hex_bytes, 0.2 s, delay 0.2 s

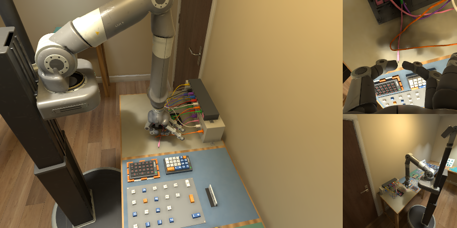R -8 837 738, 7 100 -1, 99 -7 -11, 10, tips 0 -18 158, 30 125 157, 0 15 160, -30 125 156. Base. Camera 1716, 4 68 73, 100 -7 0

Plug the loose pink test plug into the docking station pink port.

7FA7F09458038007EEF04800800800800800800800800800800800800800800800
